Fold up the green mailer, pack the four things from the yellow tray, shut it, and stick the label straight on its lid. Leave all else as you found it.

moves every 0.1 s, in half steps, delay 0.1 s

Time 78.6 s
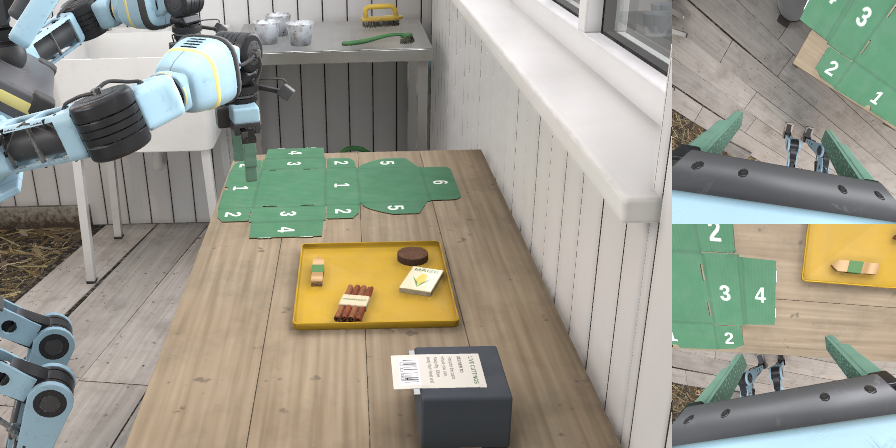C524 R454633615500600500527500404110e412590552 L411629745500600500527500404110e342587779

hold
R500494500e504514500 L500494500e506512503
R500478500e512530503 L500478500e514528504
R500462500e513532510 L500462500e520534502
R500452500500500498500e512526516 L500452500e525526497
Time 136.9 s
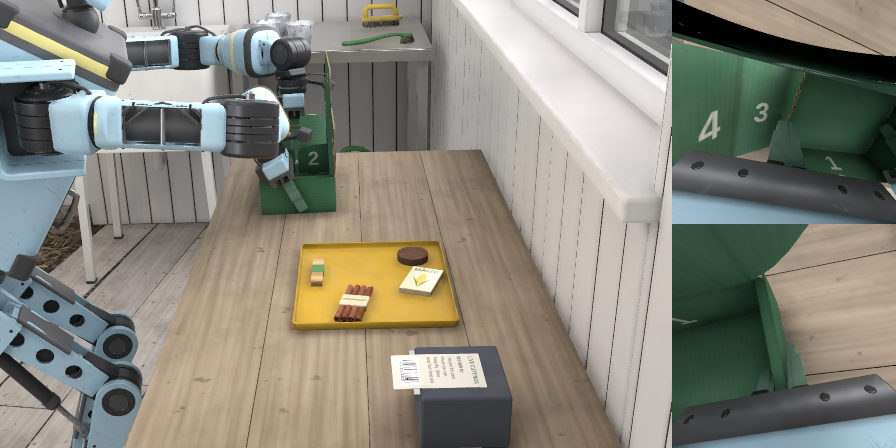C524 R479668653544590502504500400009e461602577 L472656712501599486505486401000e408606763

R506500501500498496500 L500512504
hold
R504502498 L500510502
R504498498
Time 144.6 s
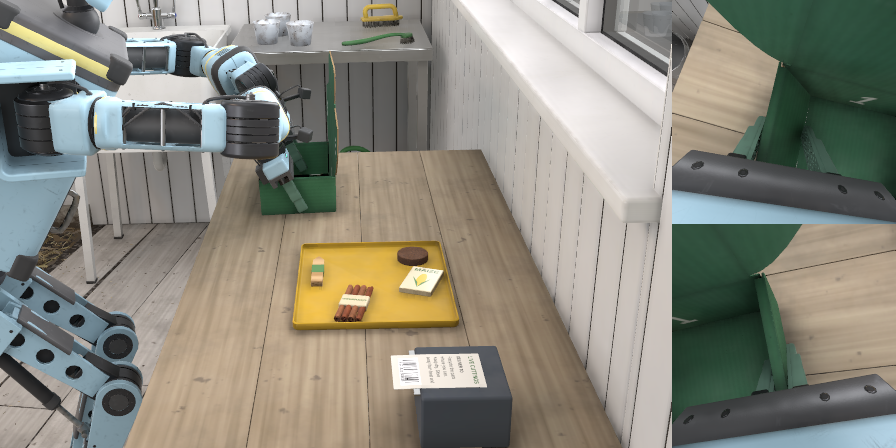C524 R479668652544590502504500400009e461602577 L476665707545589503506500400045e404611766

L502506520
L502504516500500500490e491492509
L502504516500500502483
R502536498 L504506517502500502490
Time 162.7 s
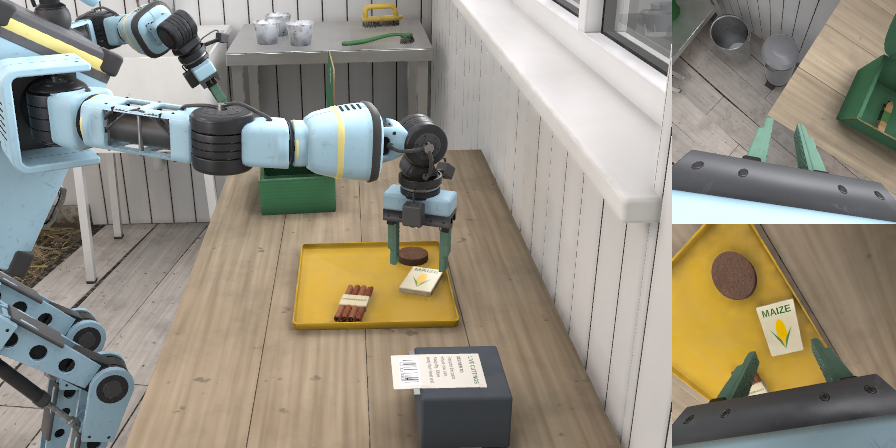C524 R529662562500600499592500461073e452601558 L430638741543589515532500405030e348597784

R500538500
R500524500
R500512500e502498502
R500506500
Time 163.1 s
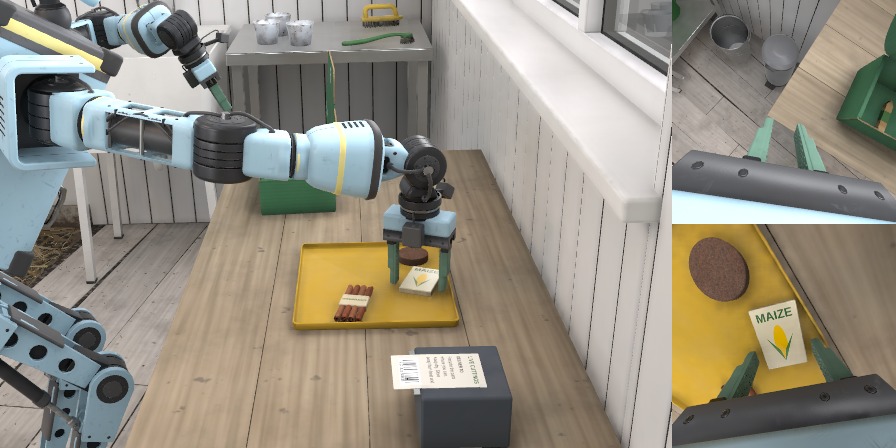C524 R529668562500600499592500461073e453603559 L430638741543589515532500405030e348597784

hold
hold
R500500500500500500485
hold
hold
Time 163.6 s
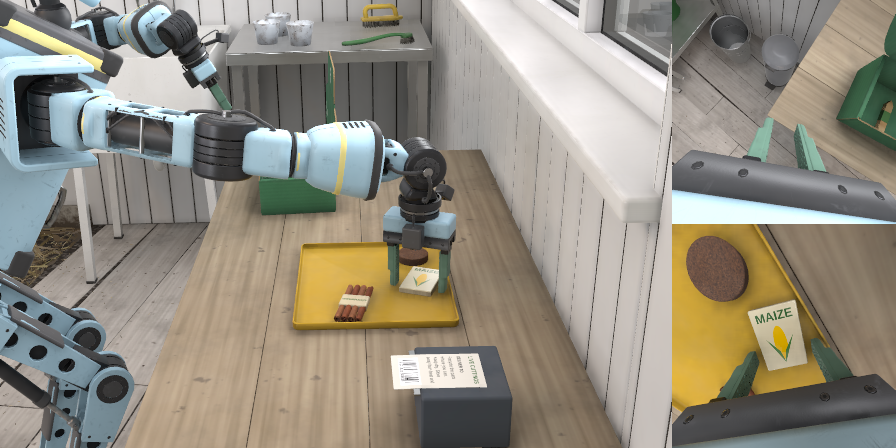C524 R529669562500600499592500461066e453603559 L430638741543589515532500405030e349597784

hold
hold
hold
R500500500500500500497
hold
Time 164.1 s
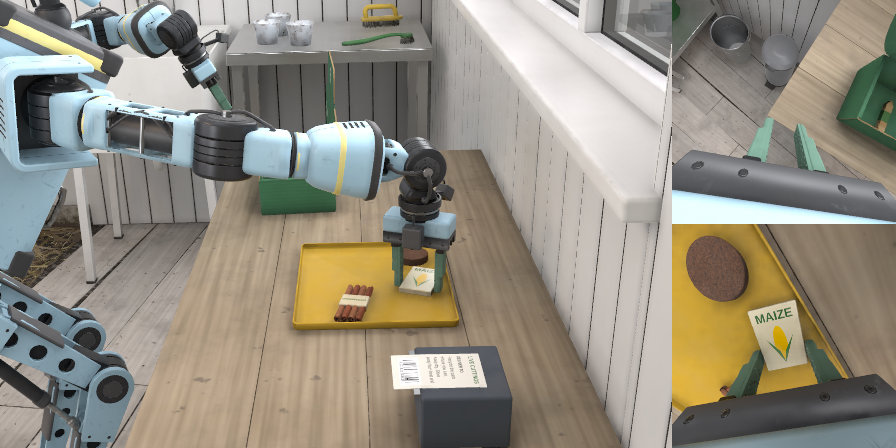C524 R529669562500600499592500461055e453603559 L430638741543589515532500405030e349597784

R500500500500500500497
hold
R500470500500500500497
R500420500
R495384505
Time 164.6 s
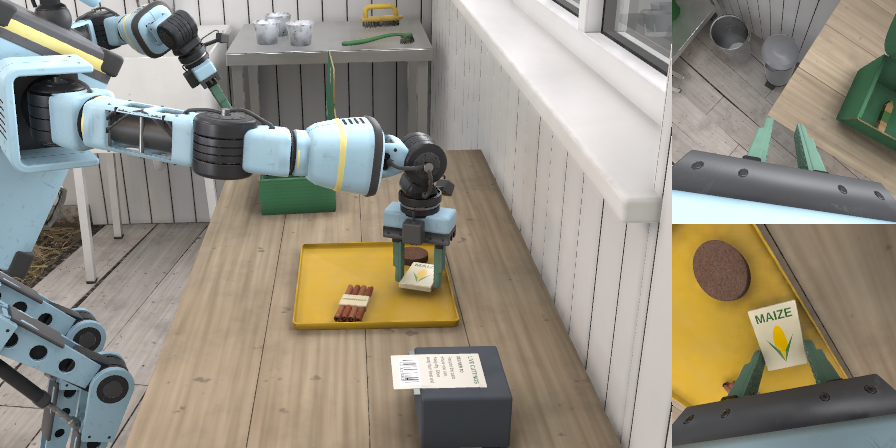C524 R529657562500600500592500461055e452600557 L430638741543589515532500405030e349597784

R486374513500500500497
R469400527500498500500
R448440544500494500500
R435470555500490502500
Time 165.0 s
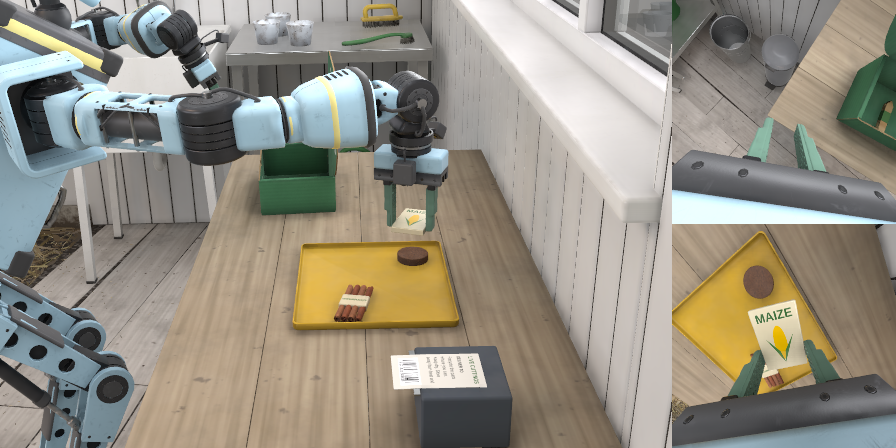C524 R522640568500600500593499463055e448593550 L430638741543589515532500405030e349597784

R422484567500488502500
R408492580500486500500
R399498587502484500500e472500464
R395498590502484502500e482498478
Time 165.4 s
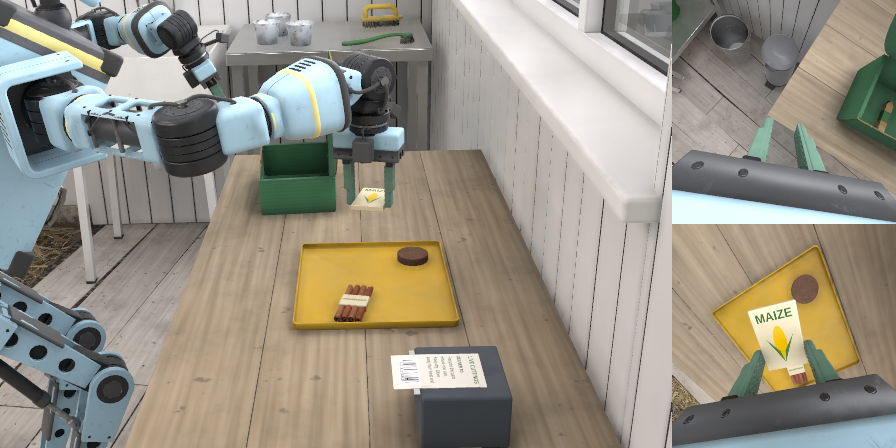C524 R504637584501600499596499472055e441594541 L430638741543589515532500405030e348597784

R396498595502486502500e493500491
R398502597500486504500e504500502
R407500602502484502500e518494520
R417502609502484502500e532492536
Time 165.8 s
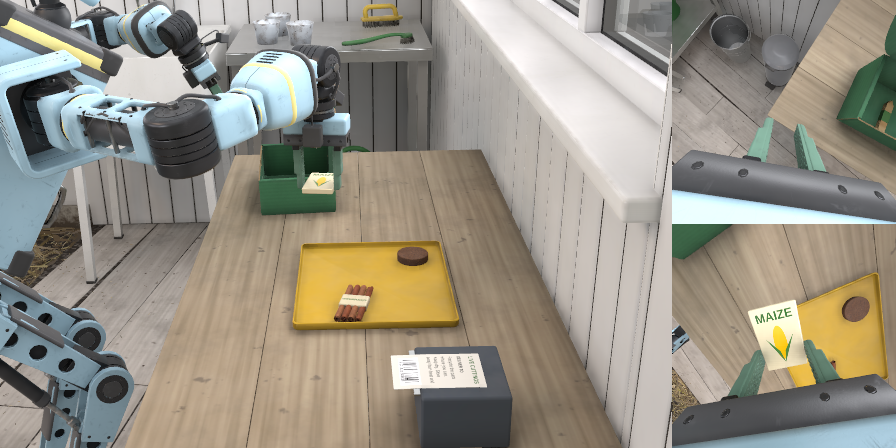C524 R483637605501600499599499483055e441593542 L430638741543589515532500405030e348597784

R430504617502484502500e546490558
R446504620502484502500e552490573
R461504622502484502500e554488587
R478506622500484502500e552488603
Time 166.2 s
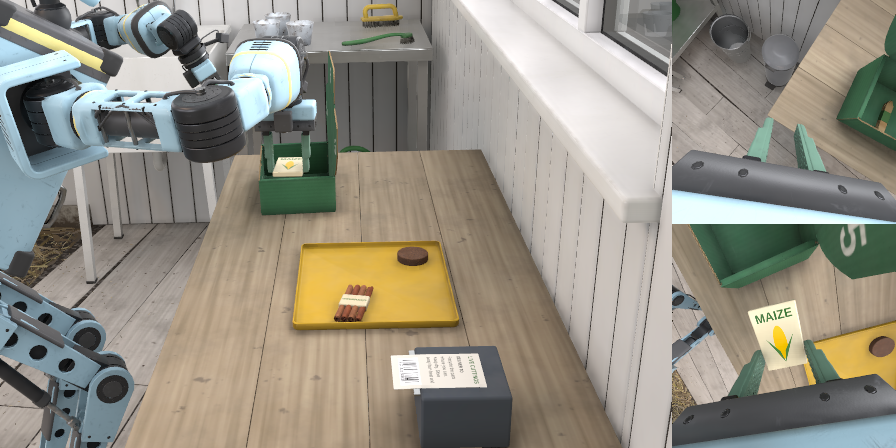C524 R471637630500600500600500495055e452591557 L430638741543589515532500405030e349597784

R488506621500486502500e546490608
R494508618502486502500e536492605
R496520606502488500500
R498540588
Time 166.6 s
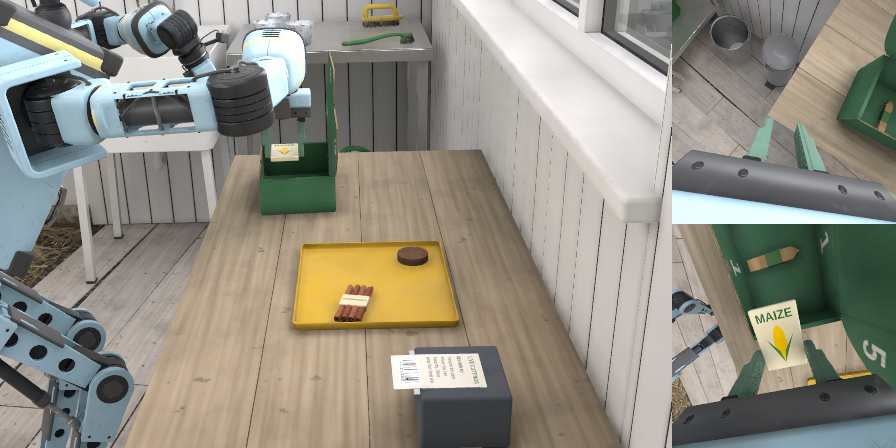C524 R470641658500600499600500506055e460590580 L430638741543589515532500405030e349597784

R499564560
R501582528
R499588506
R500584498
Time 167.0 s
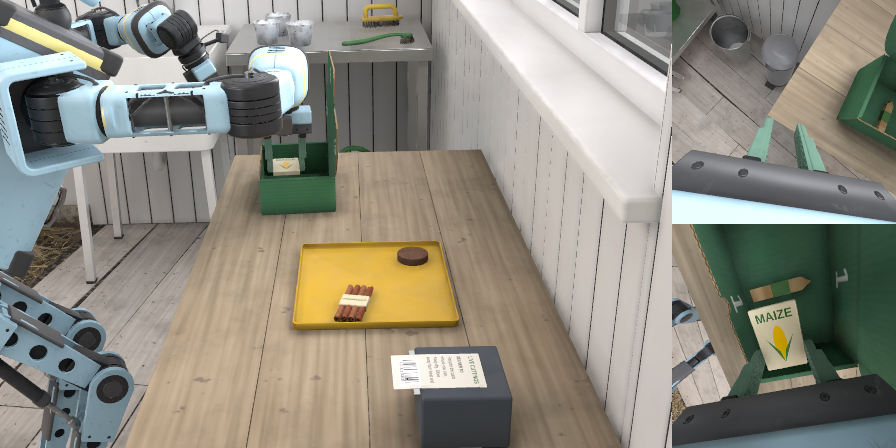C524 R470658663500600500600500505055e461597588 L430638741543589515532500405030e349597784

R500568498
R500548500500498500500
R500530500
R500522498
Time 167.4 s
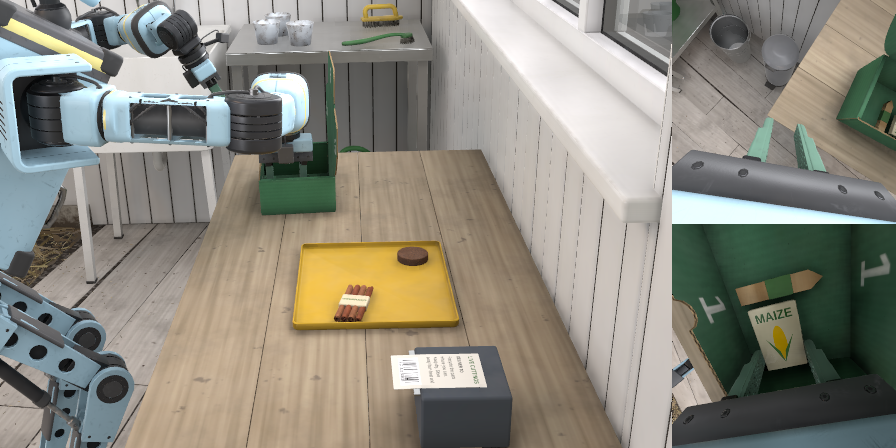C524 R470667663500600499600500506055e461603588 L430638741543589515532500405030e348597784

R500514498
R500506500
hold
hold
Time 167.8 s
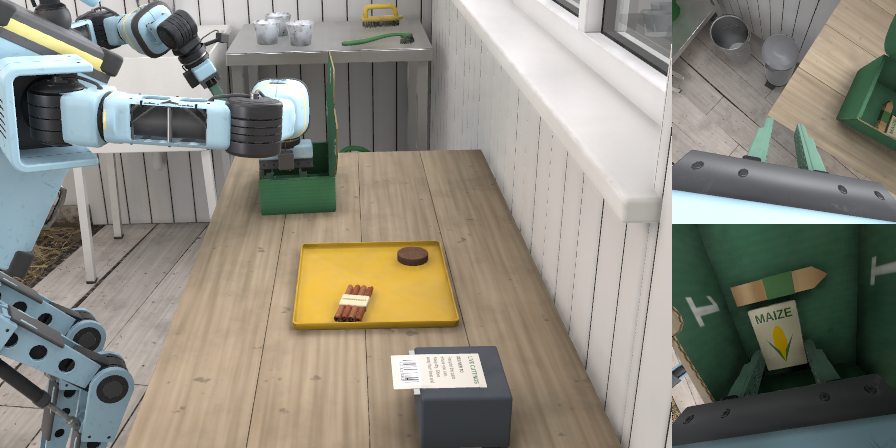C524 R470669663500600499600500506055e461604588 L430638741543589515532500405030e348597784

R500500500502500500508
hold
R500498500500500500500
R500466500
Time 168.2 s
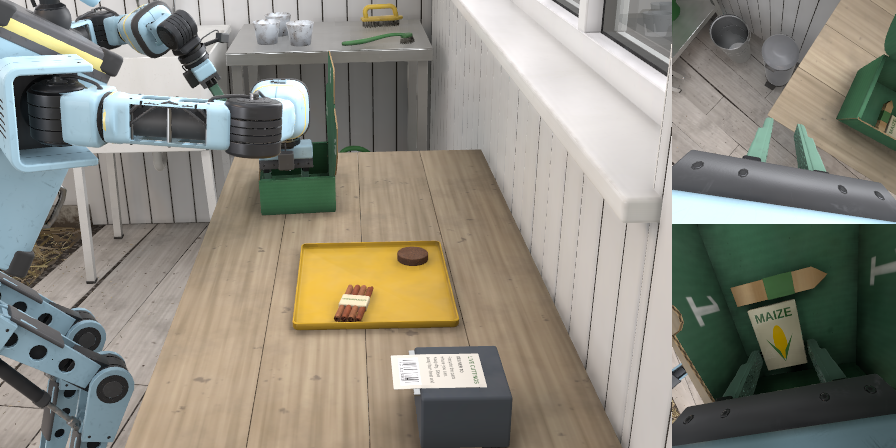C524 R470669663500600500600500506063e461604588 L430638741543589515532500405030e348597784

R502414500
R501380494
R500372486500500500507e498440486
R502400450500510500500
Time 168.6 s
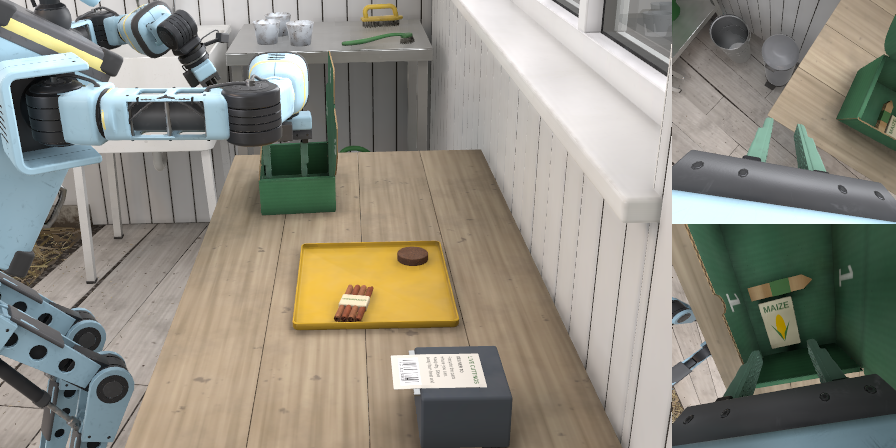C524 R470646662500600500600500506063e461594585 L430638741543589515532500405030e348597784

R503444402502524500500
R505476370504538500500
R508488360506552499500
R522492364508560499500e437506368
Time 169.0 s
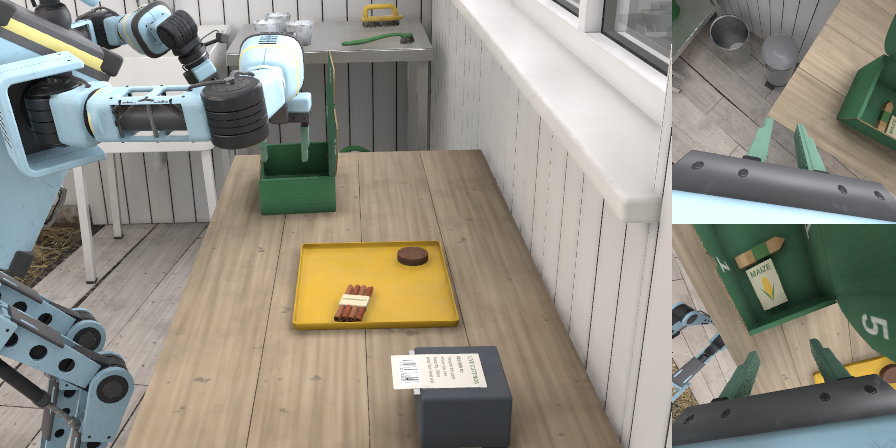C524 R471638637501600504598500480070e454593561 L430638741543589515532500405030e348597784

R539496370508562497500e433504387
R564500385506562497500
R586504401506564497500
R602506419507564495500
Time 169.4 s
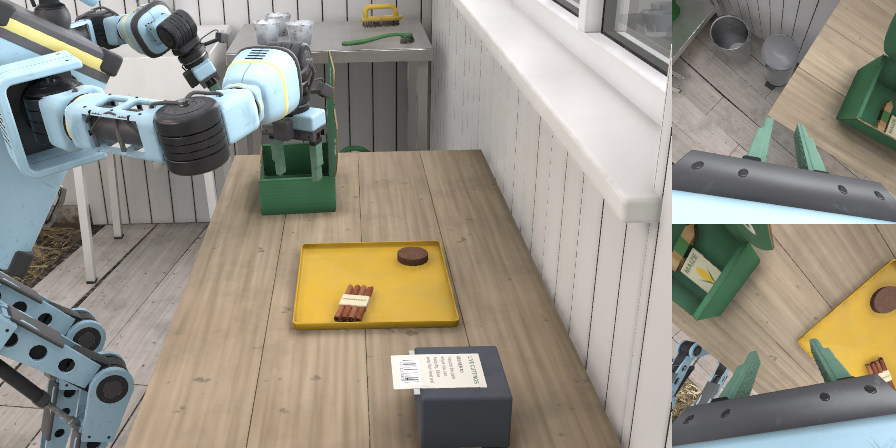C524 R483638612506599508578500437070e442594542 L430638741543589515532500405030e348597784

R608508436505562493500
R611510449503562492500
R610510457503562490500
R605510464503562490500e523492527
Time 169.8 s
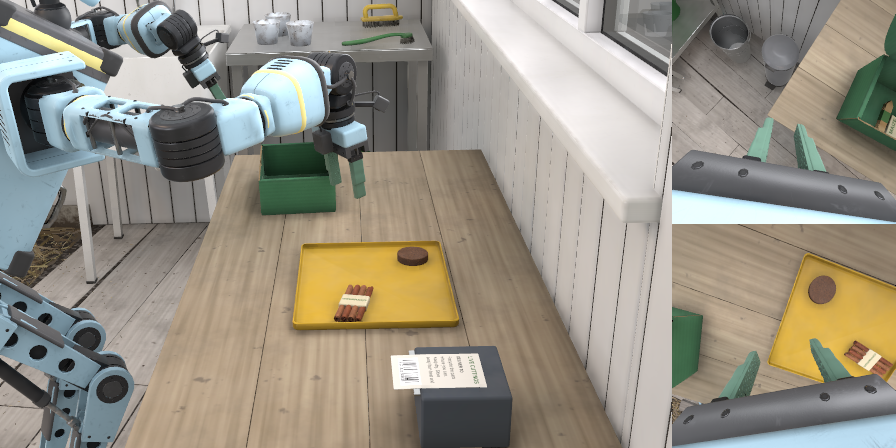C524 R506640599515599507541500409070e443596543 L430638741543589515532500405030e348597784

R599508465501562490500e526492535
R592506469501548490500
R584508472501526494500
R560506483498510498500
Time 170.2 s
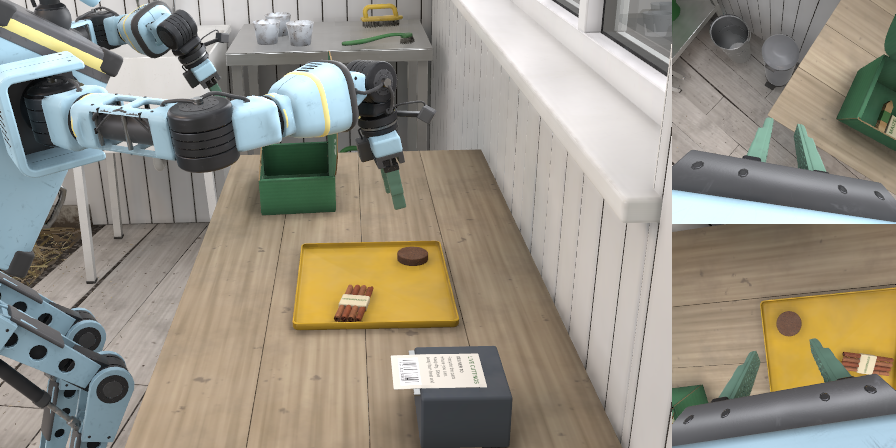C524 R526641591521598502507501400070e448595551 L430638741543589515532500405030e349597784

R529504495498502498500
hold
hold
R500504502
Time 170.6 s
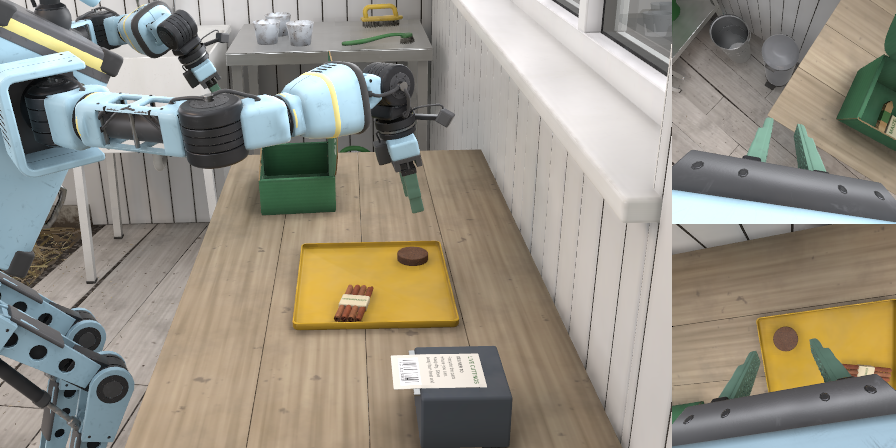C524 R529642590522597501506500400070e450595553 L430638741543589515532500405030e349597784

R498528502500500500500
R496554502
R496570500
R498572500
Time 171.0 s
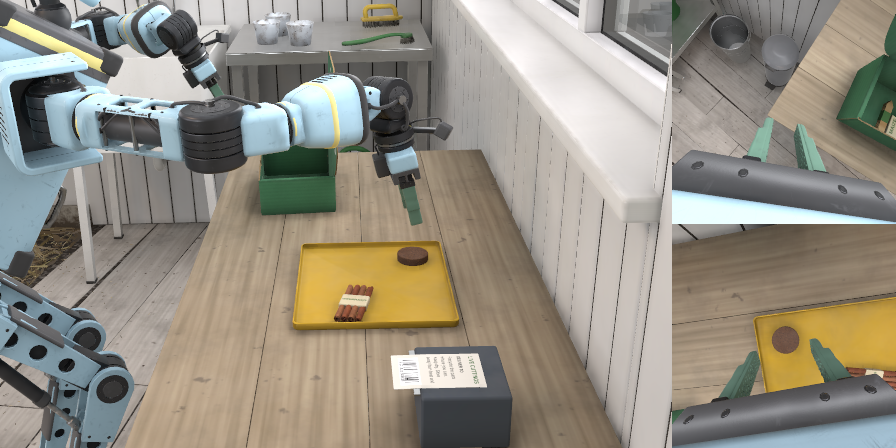C524 R529651590522597501506500400070e449598553 L430638741543589515532500405030e349597784

R498568500
R498562502e502512502
R500550502
R500534500
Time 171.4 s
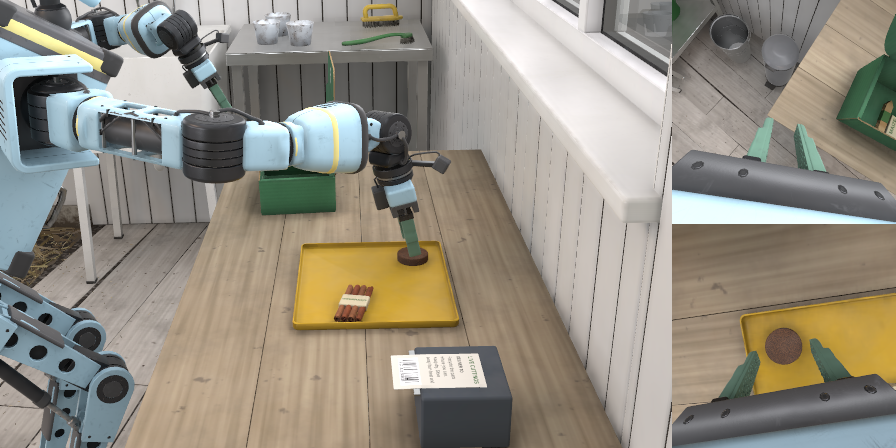C524 R529665590522598501506500400070e450602553 L430638741543589515532500405030e349597784

R500522500
R500514498
hold
R500500500
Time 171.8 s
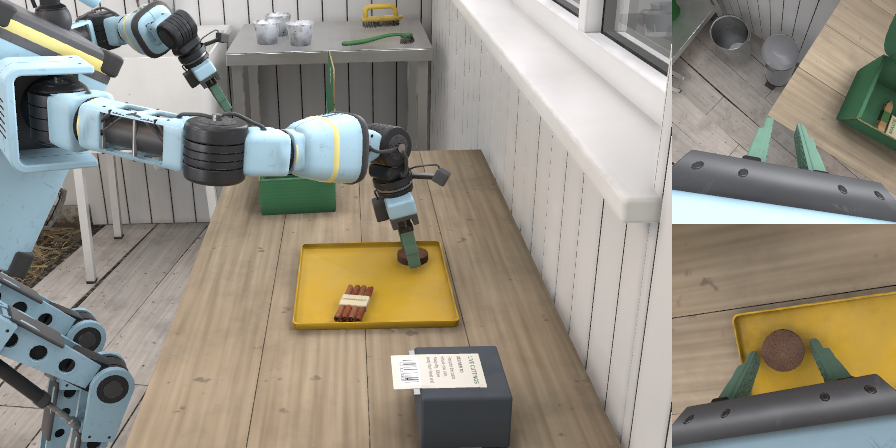C524 R529668590522597501506500400070e450603553 L430638741543589515532500405030e349597784

R500498500500500500487
hold
R500500500
hold
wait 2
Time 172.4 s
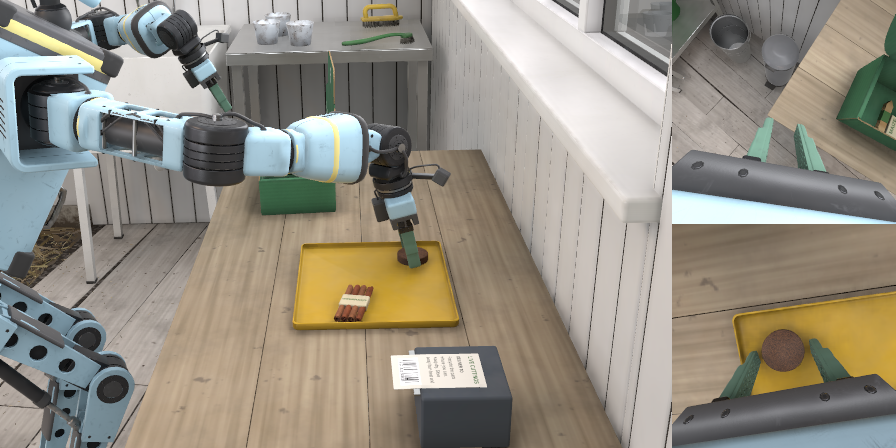C524 R529668590522597501506500400057e450603553 L430638741543589515532500405030e349597784

hold
hold
R500500500500500500497
hold
R500500500500500500497
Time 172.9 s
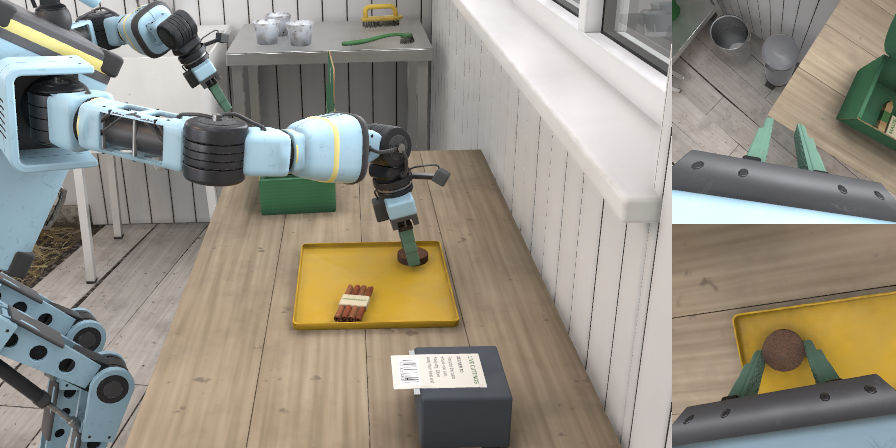C524 R529668590522597501506500400054e450603553 L430638741543589515532500405030e349597784

hold
R500472500500500500497
R500422500
R494384503
R481376508
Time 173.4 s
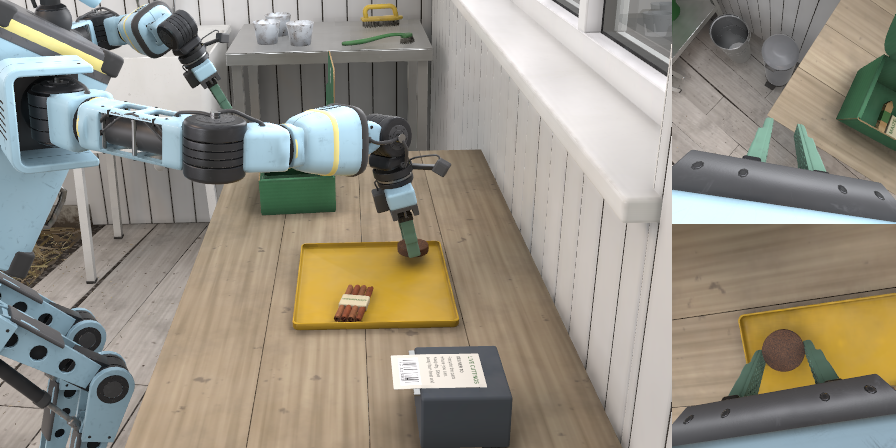C524 R529657590522597501506500400054e449599552 L430638741543589515532500405030e349597784

R453398519
R416436532e472480461
R388468543e467488456
R376488548e467498458
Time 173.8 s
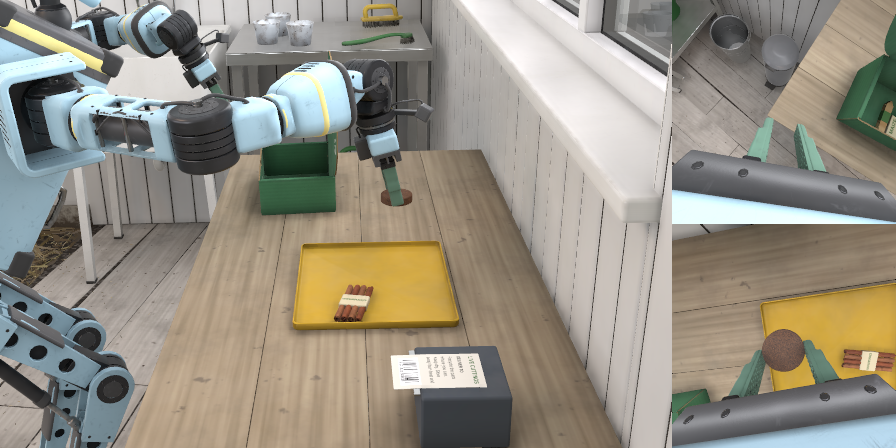C524 R515638596523597501506500400054e444594545 L430638741543589515532500405030e349597784

R375496554e475500469
R376498562e488498484
R386498575
R403502591
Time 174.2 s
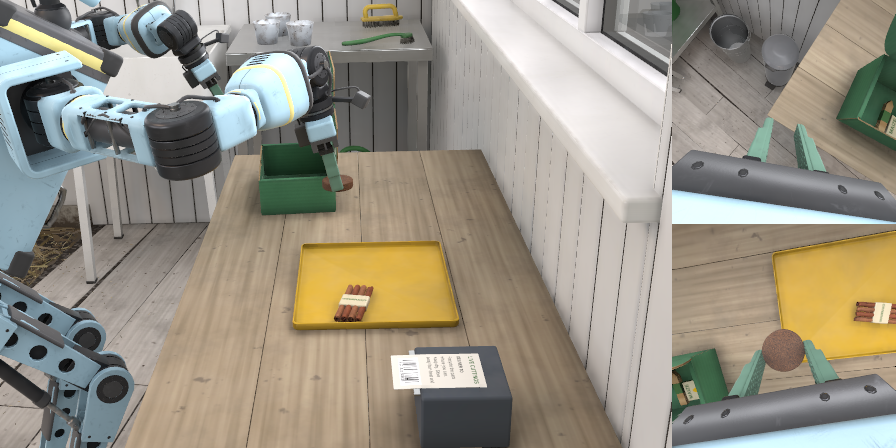C524 R487637610523597501506500400054e441594541 L430638741543589515532500405030e349597784

R431504609
R459506622500500502497e563486594
R487506627e562486606
R509506626e555492615
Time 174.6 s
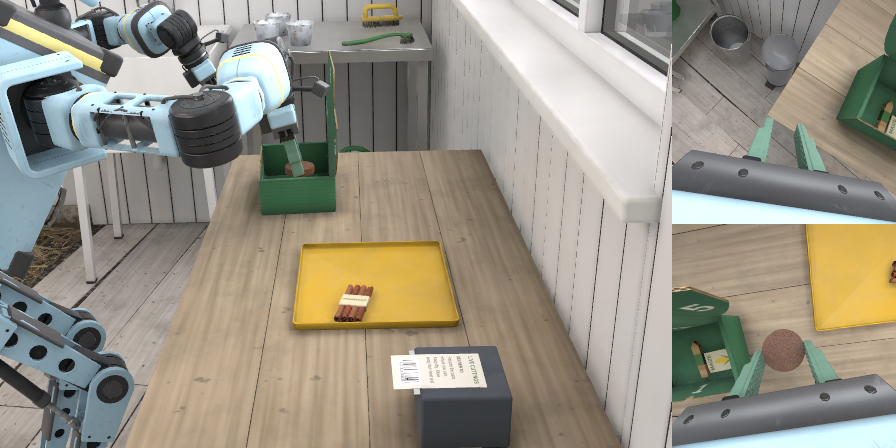C524 R477637632523597501506499400054e453592559 L430638741543589515532500405030e349597784

R520508621e545496618
R525506616e533498613
R526516606e522500601
R523536593
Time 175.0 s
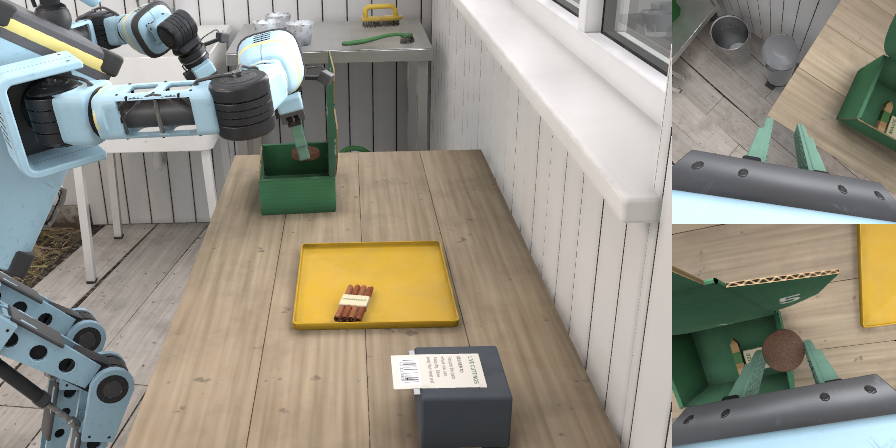C524 R482639660522598501506499400054e461591584 L430638741543589515532500405030e349597784

R516558566
R508580531
R503588506
R502584500e500536500
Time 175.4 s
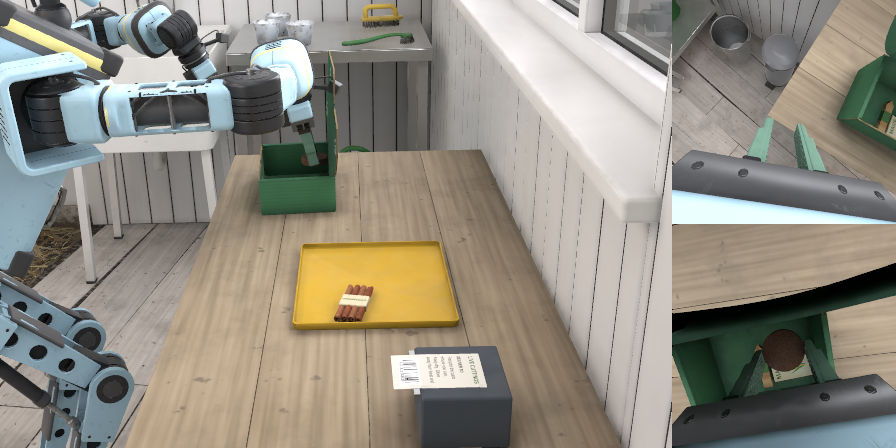C524 R485654669522598501506499400054e462599593 L430638741543589515532500405030e349597784

R500570500e500526502
R500550500
R500532498
R500522498
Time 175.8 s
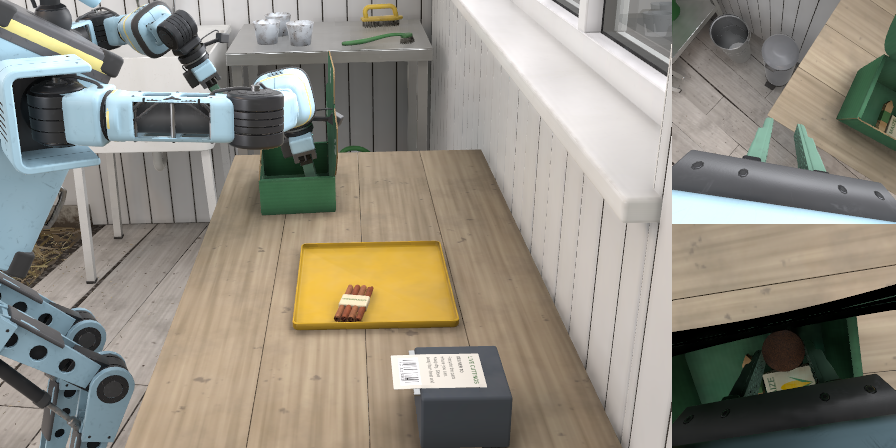C524 R485666669522597501506499400054e462603593 L430638741543589515532500405030e349597784

R500516500
R500508500
hold
hold
